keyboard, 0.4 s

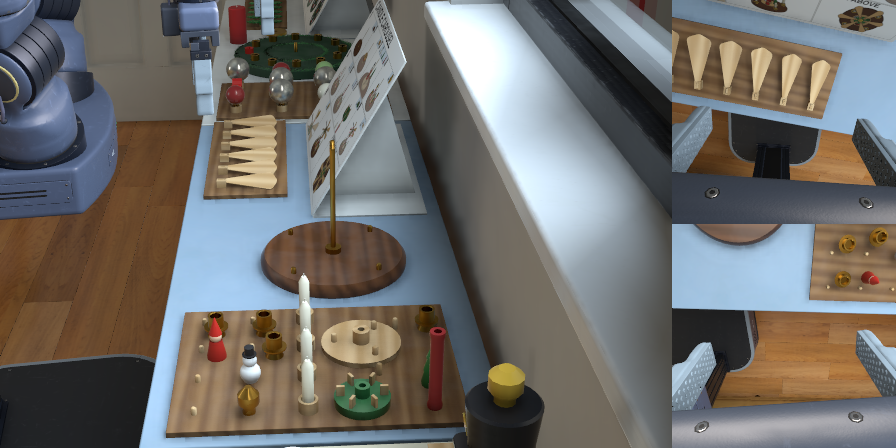R -177 433 1271, 0 100 0, 17 0 -99, 110. L -126 456 1712, 0 100 0, 17 0 -99, 110. Base. Camera 743, 0 44 90, 100 1 0

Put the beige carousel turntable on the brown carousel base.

R> f1 s2 L> s2 B 11 -103 -4.2
